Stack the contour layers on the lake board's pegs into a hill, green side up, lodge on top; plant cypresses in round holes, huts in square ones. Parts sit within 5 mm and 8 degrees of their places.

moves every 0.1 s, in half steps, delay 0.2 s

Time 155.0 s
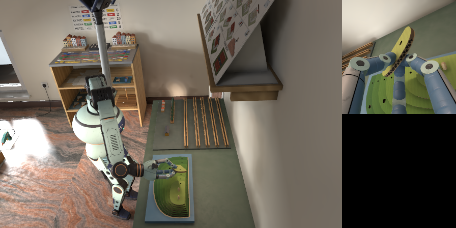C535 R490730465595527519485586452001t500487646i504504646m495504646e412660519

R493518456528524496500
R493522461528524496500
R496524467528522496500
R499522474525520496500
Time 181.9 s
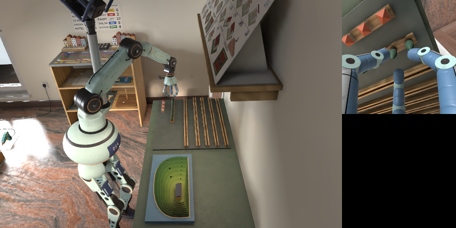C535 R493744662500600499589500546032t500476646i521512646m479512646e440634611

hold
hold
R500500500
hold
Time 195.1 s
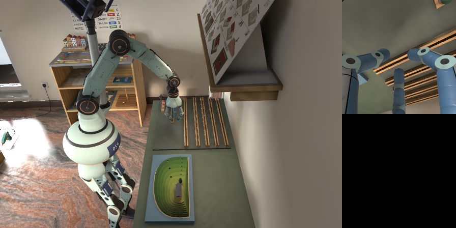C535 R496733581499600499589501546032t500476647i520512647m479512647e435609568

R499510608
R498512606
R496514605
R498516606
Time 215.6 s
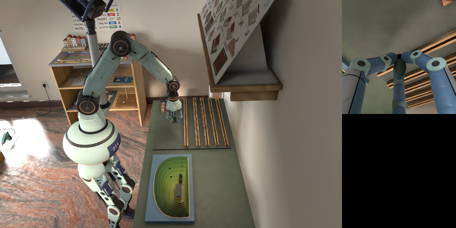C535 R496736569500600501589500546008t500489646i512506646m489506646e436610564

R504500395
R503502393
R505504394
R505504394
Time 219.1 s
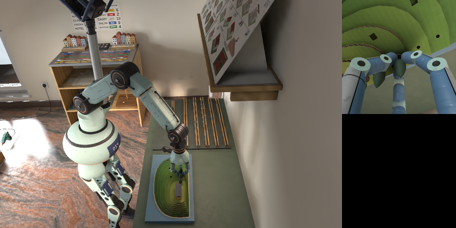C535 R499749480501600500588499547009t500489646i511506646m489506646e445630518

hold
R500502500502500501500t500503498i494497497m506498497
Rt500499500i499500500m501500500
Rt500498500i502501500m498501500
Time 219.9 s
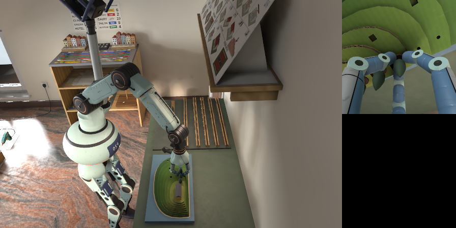C535 R499750480500600501588499547013t500486646i513507646m487507646e445631518

Rm498501501
R500498500t500487501i511507501m489507501
R500496500t500484501i513508501m486508501
R500486500t500489500i509505500
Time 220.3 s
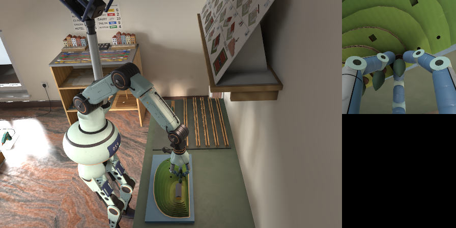C535 R499750480500600501588500547016t500484646i514508646m486508646e445631518

R501474498t500496501i503501500m497502500
R501462503i499499500
R500452512t500501500m503499500
R499450530t500501500i499500500
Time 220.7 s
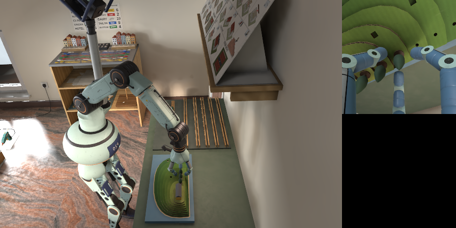C535 R499746480500600501588499547042t500471647i525514646m474515647e444629519

R496458554
R496470577
R496478593
R496486605
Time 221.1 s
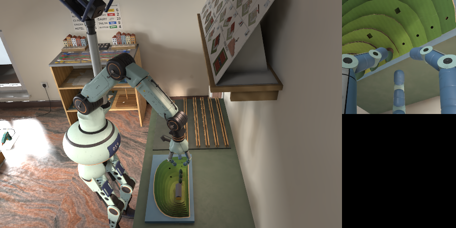C535 R499736488500600500588499547038t500472647i524514647m477514647e440622524

R495490606
R495492606t500502499i497499499m502498499
R494494608t500506498i493496497m507496497
R495496606t500502499i498499499m502499499
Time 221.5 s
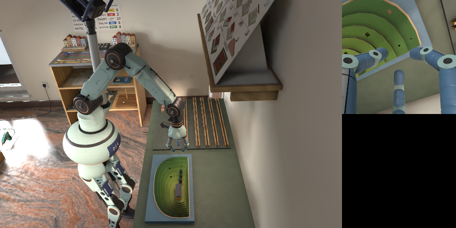C535 R498733511500600500588500547038t500473647i523514647m477514647e437614536

R495498606t500504499i496497499m504497499
R495500606t500497501i503502502m497502502
R495500606t500501500i499499500m501499500
R495500606t500498501i502501501m498501501
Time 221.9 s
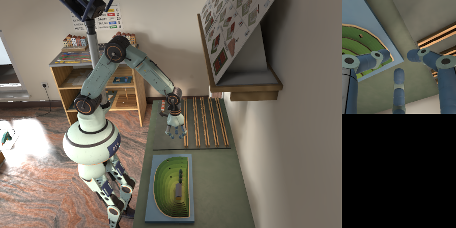C535 R497733538500600500588500547029t500477645i519511645m481511645e435609549

R495504606t500502500i497498499m503498499
R497504607t500505498i493496497m507496497
R495506606t500508497i490494496m510494496
R495506606t500499501i503502502m497502502
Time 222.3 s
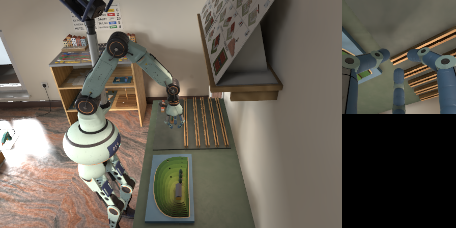C535 R496733559500600500588500547029t500476646i519511645m481511646e434608557

R496508605
R496510605502502501500
R495510606
R496512605
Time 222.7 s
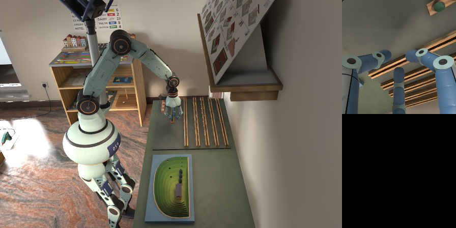C535 R495735583500600500588500547028t500477646i519511646m481511646e435609567

R495516606
R495520604
R496522602
R497526600
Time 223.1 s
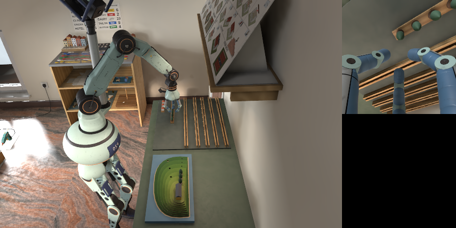C535 R494738606500600500589500546031t500477646i520512647m480512647e437613579

R497532596
R498536582
R498538562
R497532540
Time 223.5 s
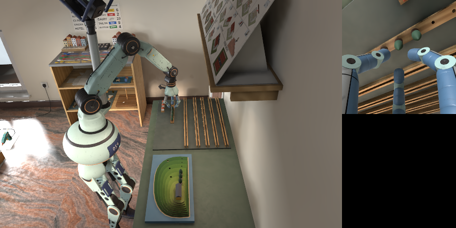C535 R493744628499600500589500546031t500477646i521512647m480512647e440620591

R499522521
R501514510
hold
hold
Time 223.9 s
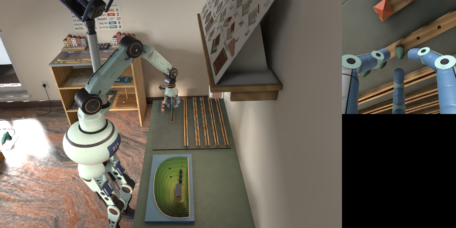C535 R493750636500600500589500546031t500477646i521512647m480512647e443627598

R498500499
hold
R500504500
R498512499
R498522499
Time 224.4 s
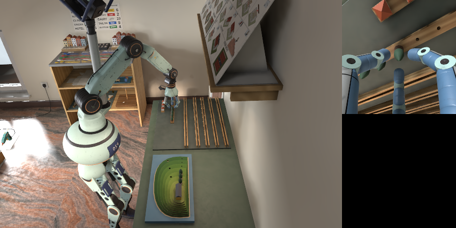C535 R493751636500600501589500546031t500477646i521512647m480512647e443627599

R498530499
R500530500
R500522500
R500514500
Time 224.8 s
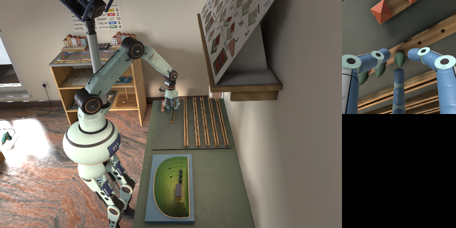C535 R493755636500600501589500546031t500477646i521512647m480512647e444630600

hold
hold
Rt500505500i495497500m505497500
hold
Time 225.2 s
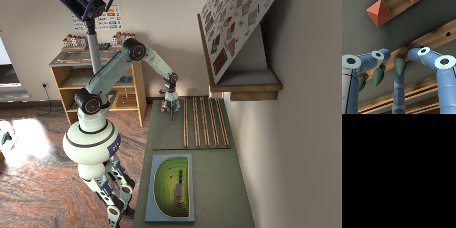C535 R493758636500600501589500546031t500477646i521512647m480512647e445632600

Rt500505500m505497500
Rt500505500i495497499m505497499
Rt500505500i495497500m505497500
Rt500505500m505497500
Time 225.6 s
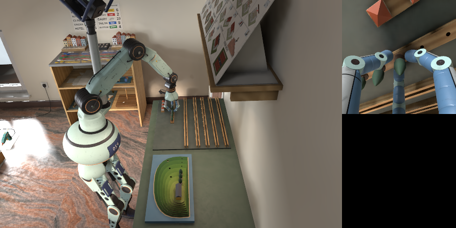C535 R493758636500600501589500546021t500482646i516509647m484509647e445631600

Rt500505500i496497500m504497500
Rt500505500i499499500m501500500
Rt500502499i496498498m504498498
Rt500504497i492495495m509495495
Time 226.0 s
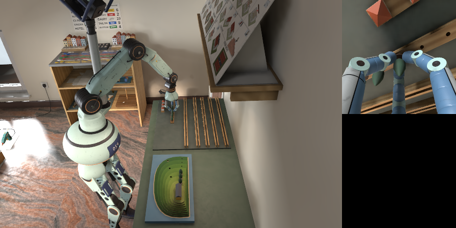C535 R493758636500600501589500546011t500487647i512507647m488507648e445631600

Rt500507495i487493492m513492492
Ri488493493
Ri489494494
Rm512494494
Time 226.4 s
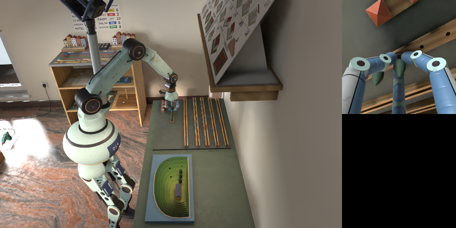C535 R493758636500600501589500546009t500488646i511506646m489506646e445631600

hold
hold
R500494500
R498488499
R498474499
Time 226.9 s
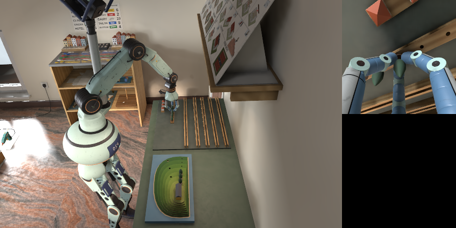C535 R493758636500600501589500546009t500488646i511506646m489506647e445631600

R500460496
R502450480
R504446463
R503452439498500499500i488496495
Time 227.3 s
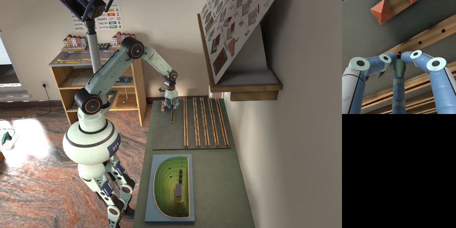C535 R493753635500600501589500546009t500488646i511506646m489506647e443628599

R504462419
R504470407
R505476401
R506482399
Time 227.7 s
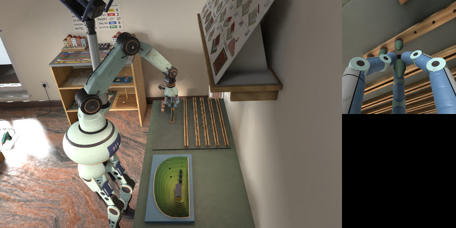C535 R493743623501600500589499546009t500488646i511506646m489506647e440619590

R506486399
R506490399
R505492396
R504494398
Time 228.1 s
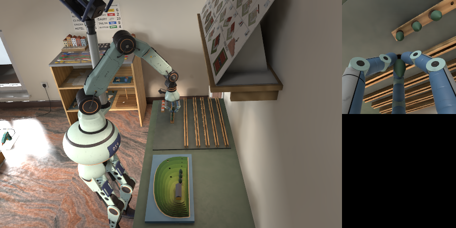C535 R494738600501600501589499546009t500488646i511506647m489506647e438613577

R504496398
R507496397
R506498399
R504500398
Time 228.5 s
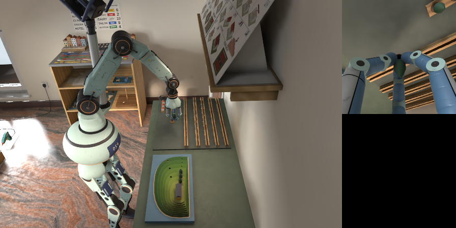C535 R495737578500600501589499546009t500488646i511506647m489506647e437610566

R506502395
R507502397
R505504396
R504504398
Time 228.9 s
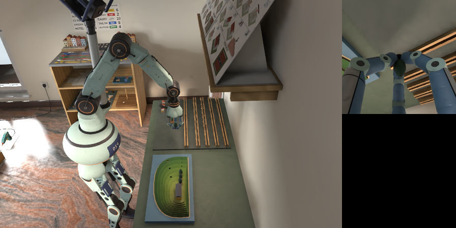C535 R497737555500600501589499546009t500488646i511506647m489506647e437610556

R505506396
R507508397
R505510396
R506512399
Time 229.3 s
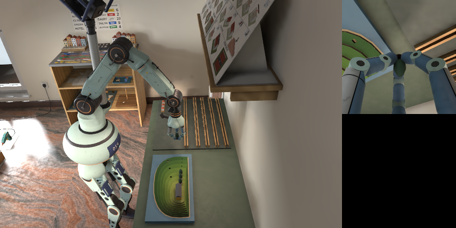C535 R498737532500600501589499546009t500488646i511506647m489506647e438612546

R505514401
R504518403t500506497i488496494m513495493
R506520408
R505520424
